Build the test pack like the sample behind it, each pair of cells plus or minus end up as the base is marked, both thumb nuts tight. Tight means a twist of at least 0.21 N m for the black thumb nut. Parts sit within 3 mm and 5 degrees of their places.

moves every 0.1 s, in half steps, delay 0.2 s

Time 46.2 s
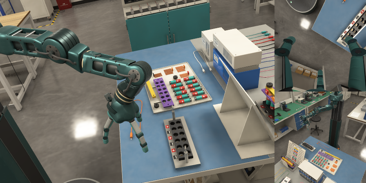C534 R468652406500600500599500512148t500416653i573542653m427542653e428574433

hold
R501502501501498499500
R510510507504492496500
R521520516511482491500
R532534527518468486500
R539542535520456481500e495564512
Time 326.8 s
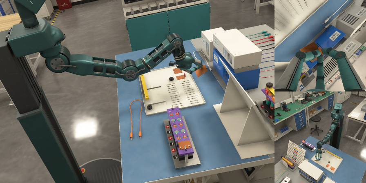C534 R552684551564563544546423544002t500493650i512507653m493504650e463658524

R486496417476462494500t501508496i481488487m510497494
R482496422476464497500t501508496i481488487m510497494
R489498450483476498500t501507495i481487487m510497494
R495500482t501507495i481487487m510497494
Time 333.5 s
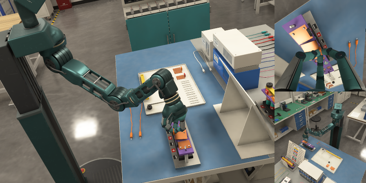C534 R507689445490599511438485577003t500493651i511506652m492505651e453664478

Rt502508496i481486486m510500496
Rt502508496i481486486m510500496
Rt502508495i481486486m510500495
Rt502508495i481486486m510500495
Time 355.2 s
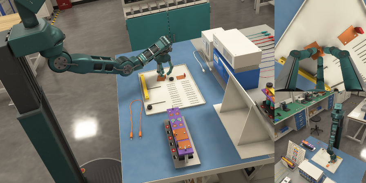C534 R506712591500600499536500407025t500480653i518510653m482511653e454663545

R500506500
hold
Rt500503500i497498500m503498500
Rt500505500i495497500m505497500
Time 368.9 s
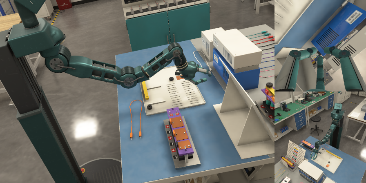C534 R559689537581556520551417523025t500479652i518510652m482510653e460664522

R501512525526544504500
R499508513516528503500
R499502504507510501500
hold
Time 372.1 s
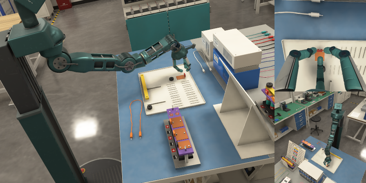C534 R537705587520598502461510408025t500479652i518510652m482510653e458656543

hold
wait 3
R501512499
R501522499
R501528499501502499500
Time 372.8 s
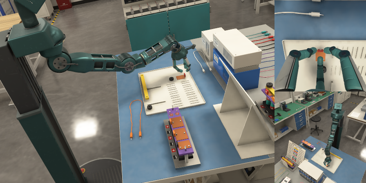C534 R537705587520598502461510409025t500479652i518510652m482510653e458657543

R501526499
R500526500
R500524500
R500518500
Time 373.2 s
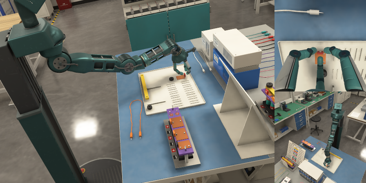C534 R537711587521598502460511409025t500479652i518510652m482510653e457658543

hold
hold
Rt500503500i498499500m502499500
Rt500505500i496498500m504497500
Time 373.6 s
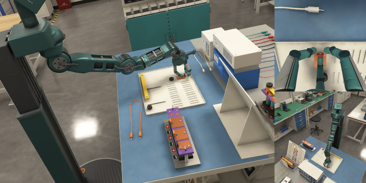C534 R537714587521598503460511409025t500479652i518510652m483510653e458658543

Rt500505500
Rt500505500i496498500m505497500
Rt500505500i496498500m505497500
Rt500505500i496498500m505497500
Rt500500499i496498500m501500500
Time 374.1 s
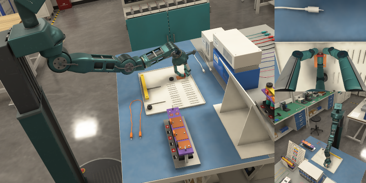C534 R537714587521598503460511409014t500486653i514508652m487507653e457658543

Rt500502499i499499499m503498498
Rt500507497i493496496m509495495
Rt500512495i488493493m515491491
Rt500513493i485491490m519489488
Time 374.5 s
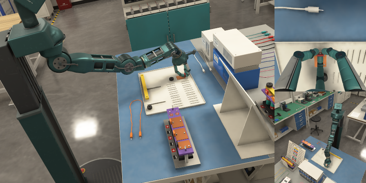C534 R537714587521598503460511409010t500487653i512507652m488507653e458658543

Rt500511494i486492491
Rt500509495i488494493m518489489
Ri489494493
Ri489494493
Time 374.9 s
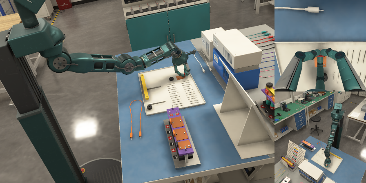C534 R537714587521598503460511409004t500491651i508505650m489507653e458658543

R500498500i489495493
R500486500i489495493
R500472500499500499500i489495494
R501458496494494495500i489496494
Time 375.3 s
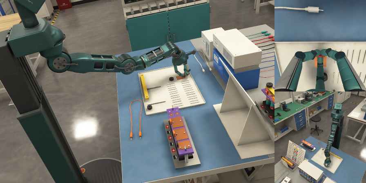C534 R537714587521598503460511409004t500491651i508505650m489507653e458658543

R504450490487486491500i490496494m519489488
R505454480475474486500t500509495i489494493m518489489
R506464473466466480500
R507476468462460479500
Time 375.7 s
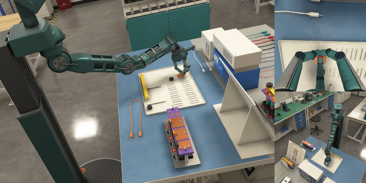C534 R537706586524597499465508407003t500492650i507504650m488507653e457658543

R507484468462458479500
R507488468461458481500
R507492468461458484500
R507494468462456485500
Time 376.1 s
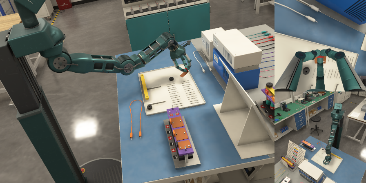C534 R539700579541590484491487401003t500493650i507504650m488507653e456660543

R506496470463454488500
R506498473464454489500
R504500474466454490500
R502504474466454493500
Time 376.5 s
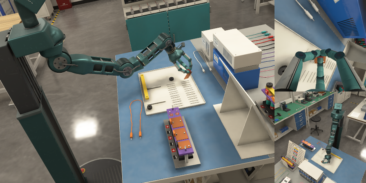C534 R541698572559577477523457413002t500493650i506504649m488507653e454664542

R503504476466454493500
R503506476467454495500
R500508476469454499500
R497510476469452499500
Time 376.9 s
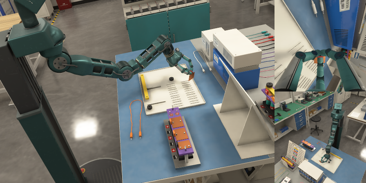C534 R542699566571568481545436438002t500493650i506504649m488507653e452668540

R497514476470452500500
R496514475472452501500
R496514472475452501500
R496516469475452501500
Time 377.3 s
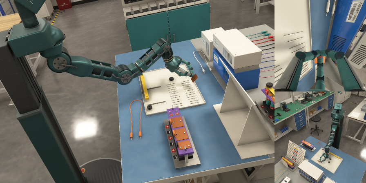C534 R542701562576565493561426472002t500493650i506504649m488507653e451671537

R495514466475454501500
R497512459475454501500
R498510455476454503500
R502508448475456501500
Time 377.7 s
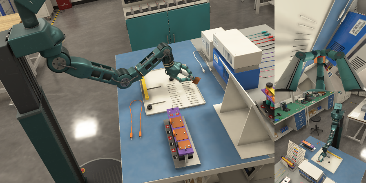C534 R541704555575566507565424508002t500493650i506504649m488507653e450675532

R504504442474458498500
R508498432473460497500
R512490422473462497500
R518482411473464494500
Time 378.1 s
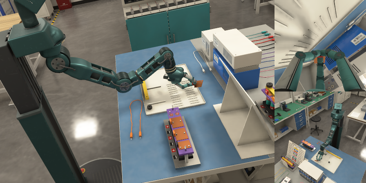C534 R542706544571568518557429541002t500493650i506504649m488507653e451676525

R521478405470468492500
R519474404468472490500
R517470407470476492500
R513470417473482494500
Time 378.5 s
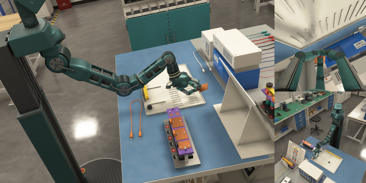C534 R545702525569569522541438567002t500493650i506504649m488507653e452676517

R509476433477488495500
R505484453484492497500
R501490469489494498500
R501494484
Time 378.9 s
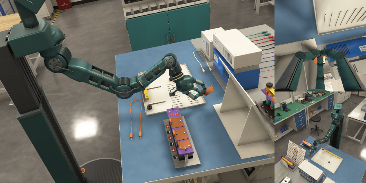C534 R548696509569570518529450582002t500493650i506504649m488507653e453675512

hold
hold
R499500501
hold
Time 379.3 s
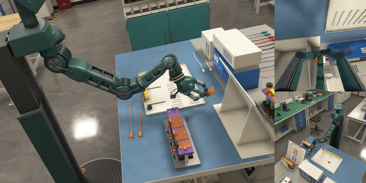C534 R548695506569570517527453584002t500493650i506504649m488507653e453675511

R500494500
R500484500e500486500
R500472500e499472499
R500462500e499460499
R499454501e500456500
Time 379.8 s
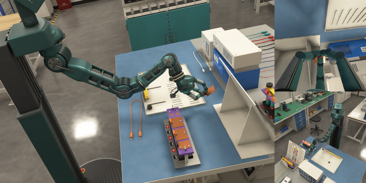C534 R548692506569570517527453584002t500493650i506504649m488507653e453672511

R500444500e503452500
R500446500e503454500
R500456500e500458500
R500460500e499460499
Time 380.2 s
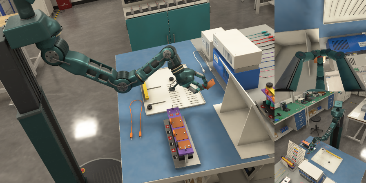C534 R548681506569570517527453584002t500493650i506504649m488507653e454662511

R500458500e500458500
R500458500e499460499
R500458500e500460500
R500460500e499460499
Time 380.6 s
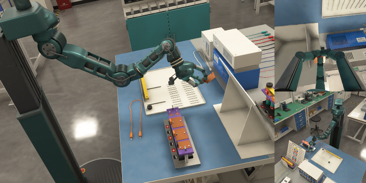C534 R548673506569570517527453584002t500493650i506504649m488507653e454654511

R500458500e499458499
R500458500e499458499
R499460501e499460499
R499460501e499460499
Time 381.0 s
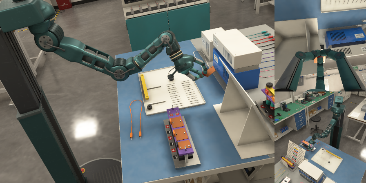C534 R548664506569570517527453584002t500493650i506504649m488507653e454645511

R500458500e500458500
R500456500e500458500
R499458499e499458499
R499456499e499456499
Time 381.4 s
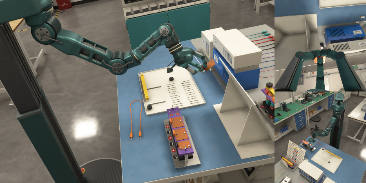C534 R548657506569570517527453584002t500493650i506504649m488507653e454638511

R500458500e499456499
R500464500e497460500
R500476500e497470500
R500488500e497484500
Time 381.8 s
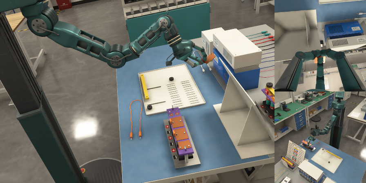C534 R548647506569570517527453584002t500493650i506504649m488507653e454627511

hold
hold
hold
hold
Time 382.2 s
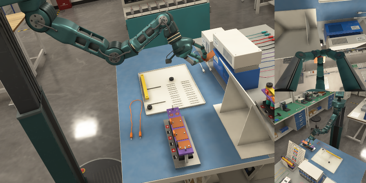C534 R548646506569570517527453584002t500493650i506504649m488507653e453625511

R493508496497498503500
R484520491495498509500
R471534484494498516500
R462544479491496522500
R448556471486494528500
